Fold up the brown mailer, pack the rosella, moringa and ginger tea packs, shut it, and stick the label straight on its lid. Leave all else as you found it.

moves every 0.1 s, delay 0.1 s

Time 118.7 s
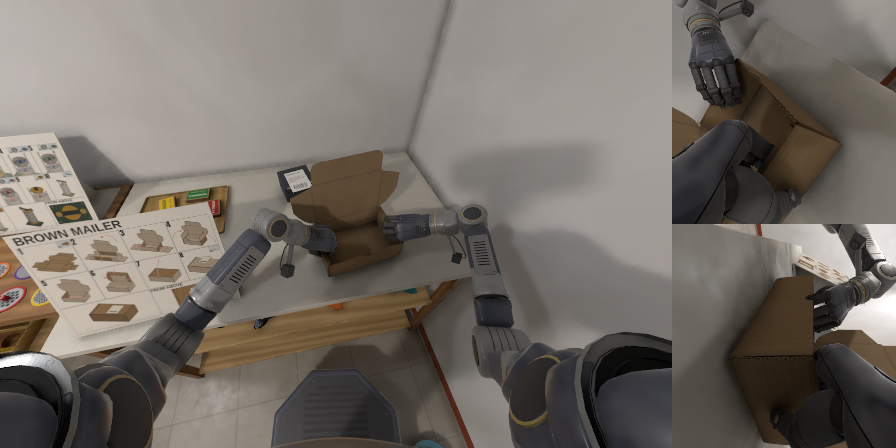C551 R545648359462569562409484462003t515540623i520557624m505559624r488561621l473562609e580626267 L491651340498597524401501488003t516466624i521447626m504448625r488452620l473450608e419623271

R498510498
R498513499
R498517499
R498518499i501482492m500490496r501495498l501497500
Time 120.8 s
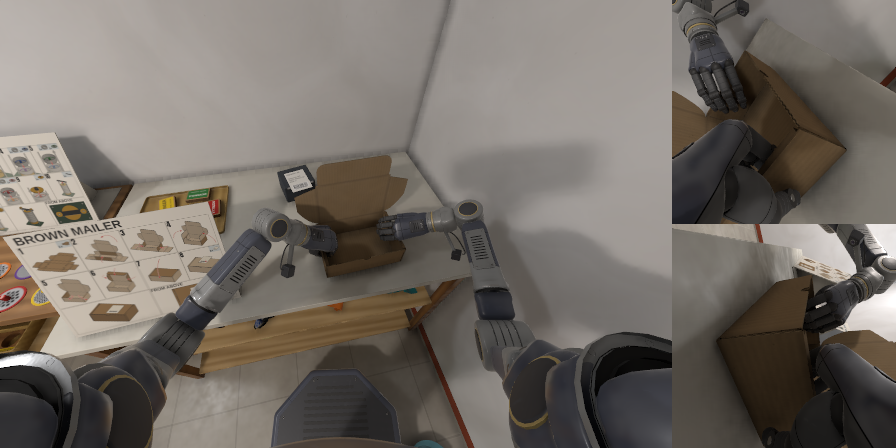C551 R544648359464577553409483462038t515520625i522573625m504573626r487574622l472576609e582623270 L491651340498597524401501488003t515466624i521448626m504448625r488450621l473449608e419623271

R498477499487502489500
R499479500487503489500
R499480500486503488500
R501481501486503488500
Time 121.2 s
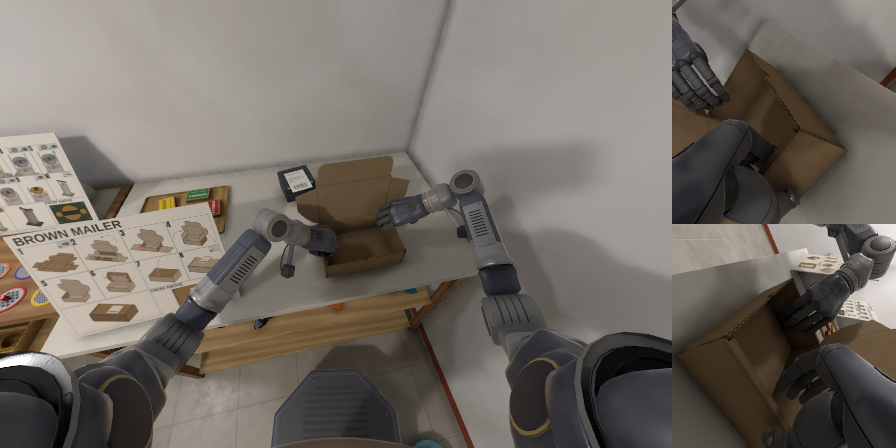C551 R544640358477590538406490466038t515520625i521573625m504573626r487574622l473576609e586615281 L491651340498597524401501489003t514466624i521448626m504448625r488450621l473449608e419623271

R509486505488502491500
R516492508491501494500
R513502506495501496500
R507511502
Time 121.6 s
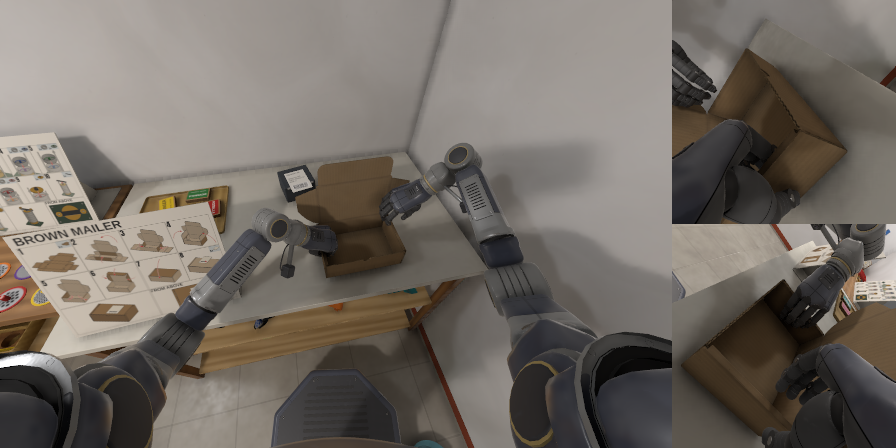C551 R547633359492598520404498471038t515520625i521573625m504573626r487574622l473576609e587605291 L491651340498597524401501489003t514466624i521448626m504448625r488449621l473449608e419624271

R502514500500500500500
R500513499
R499512499 Lt498460479
R500514499
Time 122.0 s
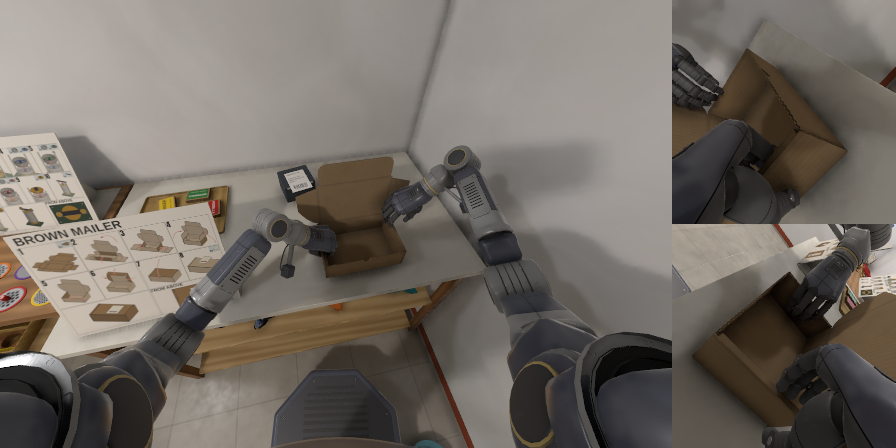C551 R550638361494598517404499471039t515520625i521574625m504573626r487574622l473576609e586605291 L491651340498597524401501489003t514466624i521448626m504448625r488449621l473449608e419624271

R501510500
Ri499497501
R501500499i499496500m499499499 L499500499
Rm499498499
